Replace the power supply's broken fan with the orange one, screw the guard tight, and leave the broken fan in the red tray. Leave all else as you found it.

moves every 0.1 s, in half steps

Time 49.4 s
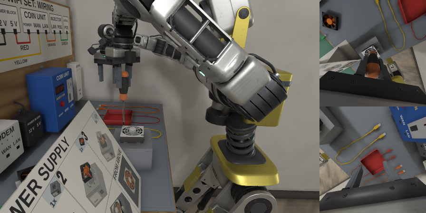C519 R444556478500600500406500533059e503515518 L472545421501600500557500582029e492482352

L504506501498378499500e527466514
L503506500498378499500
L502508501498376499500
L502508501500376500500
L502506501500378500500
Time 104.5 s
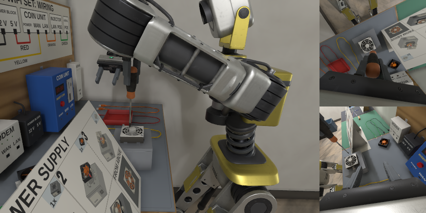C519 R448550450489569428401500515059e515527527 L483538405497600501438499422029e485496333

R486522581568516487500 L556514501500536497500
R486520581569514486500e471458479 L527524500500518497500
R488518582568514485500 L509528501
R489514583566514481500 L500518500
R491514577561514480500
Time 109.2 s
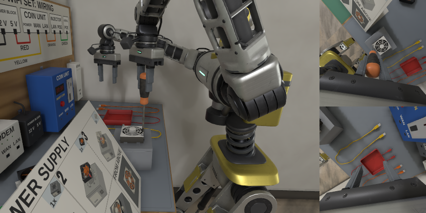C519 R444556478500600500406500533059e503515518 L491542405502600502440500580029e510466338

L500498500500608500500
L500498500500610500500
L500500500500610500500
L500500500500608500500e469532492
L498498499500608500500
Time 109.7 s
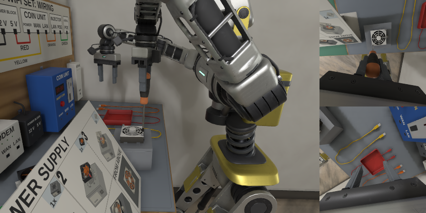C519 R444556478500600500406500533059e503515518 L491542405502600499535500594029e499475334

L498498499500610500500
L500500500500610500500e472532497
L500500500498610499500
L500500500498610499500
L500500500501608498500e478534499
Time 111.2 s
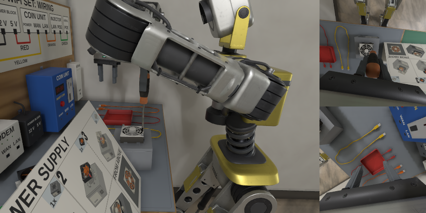C519 R444556478500600500406500533059e503515518 L491542404498600501480500402029e484500334

L502506501498596499500e493518503
L500506500499580502500
L500506500499560502500
L500502500500532500500
L500500500500512500500
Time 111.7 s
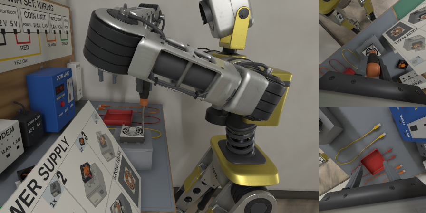C519 R444556479500600500406500533059e503515518 L491543405498600501426499433029e482504334

hold
hold
R504492466474494509500 L453480501498468499500e512466497
R509484435447488516500 L407460500497436500500e519448501
R513478423434484519500 L384460501499422502500e513460512
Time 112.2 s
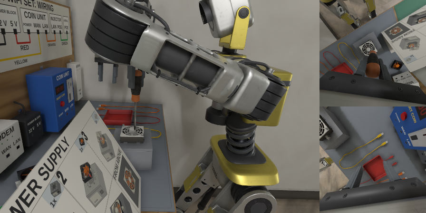C519 R445555472495598482404500529059e506517521 L481539405498600500442499419029e484499334

R513474421433484518500 L381478501498422503500
R512474418431484517500 L378502499499422502500
R515474417431484514500 L385518499499428502500
R517476418430484512500 L427518499499454502500
R515476420430484509500 L473506500
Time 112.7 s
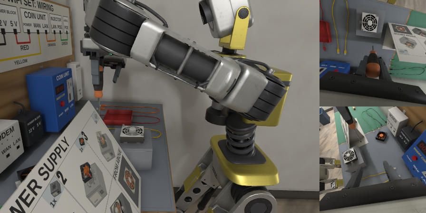C519 R449548451489569428401500515059e515526527 L453539404499600497500497400029e483498341

R515478420430484509500
R515480420429484506500 L502500501502500501500
R515482420430484504500e489556487
R514482429434486502500e481558479
R509488457458492500500
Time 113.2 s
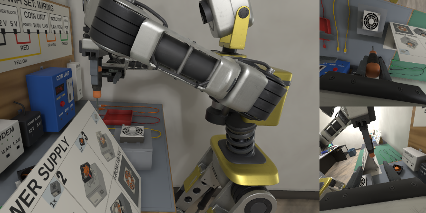C519 R453543430500513401400500500059e513539524 L453539405498600498501498400029e483498341

hold
R501498498497500500500
hold
hold
R493512527527506500500 L529498501500520500500
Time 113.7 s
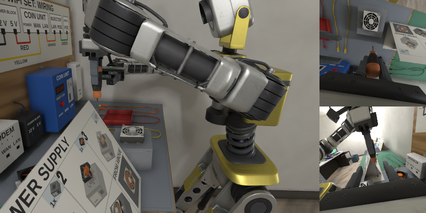C519 R453542428501506400400500499059e513542523 L453539405498600498501498400029e483498341

R486524557557512499500 L562496500500540500500
R484524574568516497500 L593494500502560501500
R482526576568516495500 L610496500501572498500
R481528578569516493500 L619496499501578498500e506498477
R483526579570516491500 L616498499501574498500e505496486
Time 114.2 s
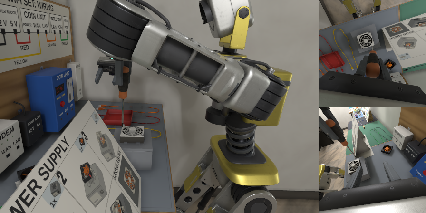C519 R449549446490559420401500512059e515528527 L477538405497600500449499414029e484498334

R485522580569516490500 L589504500500558497500e502500494
R485520583568516487500 L556514501500538497500
R485520583568516485500 L526524501500518497500
R488518582567514482500e465458473 L509528501
R491516582566514481500e462460468 L502518501
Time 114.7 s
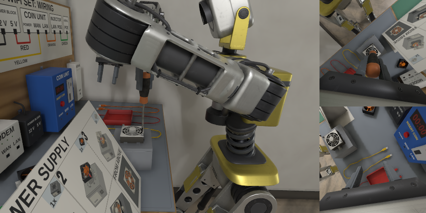C519 R445554468492595471404500527059e509518522 L491543405498600501425499434029e484500333

R491512577563514481500
R495508548541508488500 L500500500
hold
hold
hold
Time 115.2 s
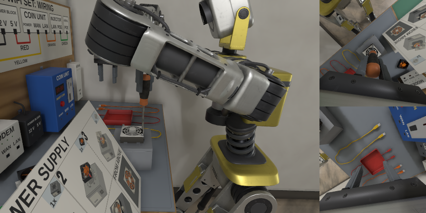C519 R444556479500600500406500533059e503514518 L491544405498600501425499433029e484500333

hold
hold
R500502497
hold
R500502497
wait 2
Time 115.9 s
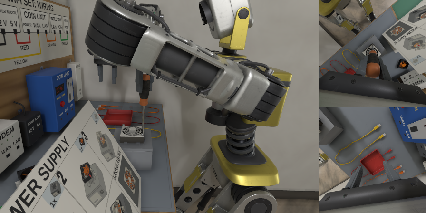C519 R444556478500600500406500533059e503514517 L491544405498600501425499433029e484500333

L500504500
L502508501
L502508501
L500508500500492500500
L498506499502452501500
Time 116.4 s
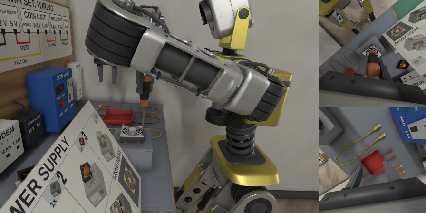C519 R444556478500600500406500533059e503514517 L491545405498600501427499432029e483501334

L498506499502408501500e511474495
L498506499502384501500
L498506499502378501500
L498506499500378500500e518464498
L498506499500378500500
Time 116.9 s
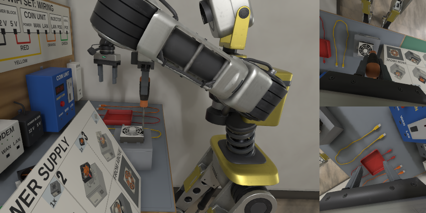C519 R444556478500600500406500533059e503514517 L491545405498600499516500401029e487493333

L501506498499380502500
L501506498499380502500e522462504
R500500500 L501506498500378500500
L501506498500378500500
L502506497500380500500e526462504
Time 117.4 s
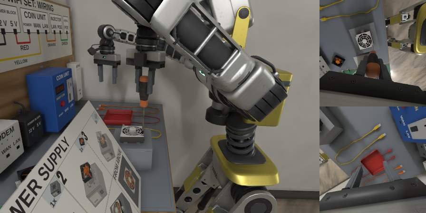C519 R444556478500600500406500533059e503514518 L491545404500600498595500470029e493483334

L503506500500380500500
L503506500500378500500
L503506500500378500500
L503506500500378500500e538460512
L503506500500378500500
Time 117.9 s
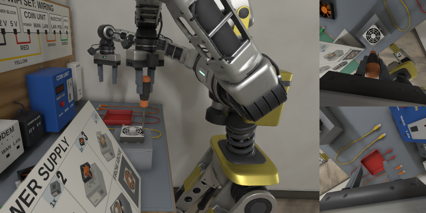C519 R444557478500600500406500533059e503514518 L491545404501600499570500571029e501473335

L503506502500380500500
L502506501500380500500
L502506501501378498500e546462525
L502506501501378498500
L500506503500378500500e532476521
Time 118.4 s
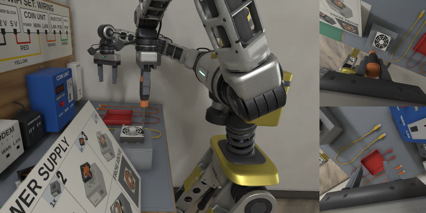C519 R444556478500600500406500533059e503514518 L491545405501600501468499595029e513463341

L500506503500388500500e511492508
L500506500501428498500
L500504500501472498500
hold
hold
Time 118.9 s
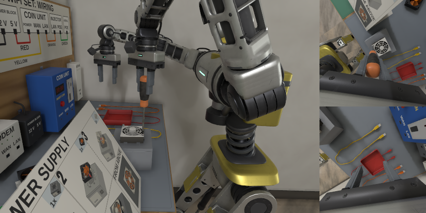C519 R444556478500600500406500533059e503514518 L491545405501600502424500564029e515462342

R514504473500496500505 L502494501
R531508443500490500513 L501482498
R547514418500484500500 L500458493e503502475
R555516402500480500508 L498442479e497508456
R560518393500478500500 L488452445e505512432
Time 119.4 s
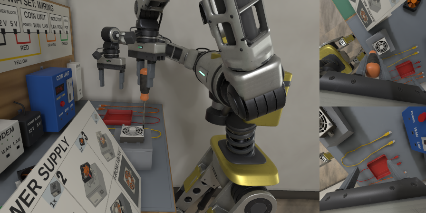C519 R453559462499600500403499523080e501514515 L491537403501600502424500565029e515462337

R561516391498478499508 L480470412e508522410
R561516391500480497500 L479480392e512532398
R561516391500480500508 L479482389e510546394
R561518391500478500500 L479482389e517550401
R560518393498478499507 L477482388e522552410
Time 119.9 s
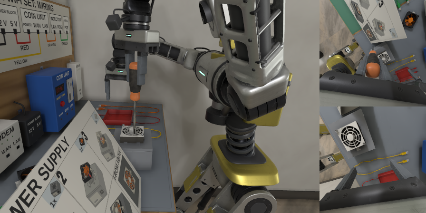C519 R469563433500600501400499503096e490513502 L486531376501600503424499565029e518472311

R558518394498480499500 L477482388e530550421
R555520402498482499500 L478484390
R540536430500486500500 L482486406
R521546464500492500500 L485488428
R507534487 L491492461
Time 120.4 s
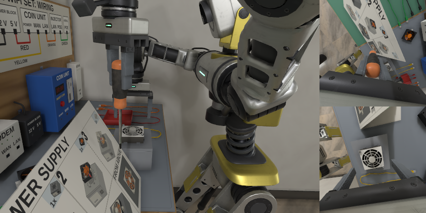C519 R481571412500600501401500489103e481514484 L481527350501600503424499565029e526484295

L497496488
R499502502
hold
hold
hold
R499498502
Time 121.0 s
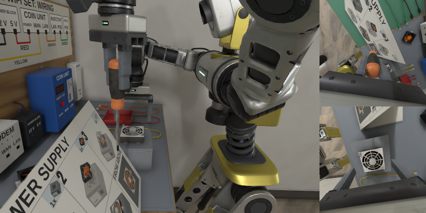C519 R481573412500600500401500489103e480515484 L480526349501600502424500565029e526484294

R500498503
hold
hold
hold
R500526500500502500494
R502554501500506500500
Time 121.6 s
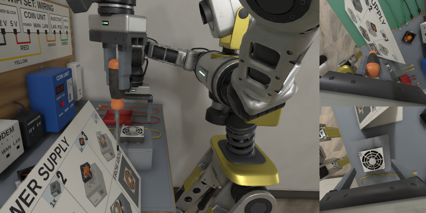C519 R481575413500600500401500490097e480516484 L480526349501600502424500565029e526484294

R502564501 L500500500
R502558501
R500542500
R500524500
R500510500
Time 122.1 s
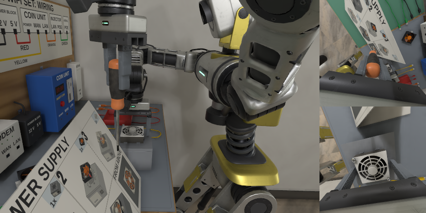C519 R481587413500600500400500492097e480523484 L480526349501600502424500565029e526484294

R500504500500500500460
R500500500500500500460
R500500500500500500460
R500500500500500500490
R500498500500500500490
R500492500500500500490
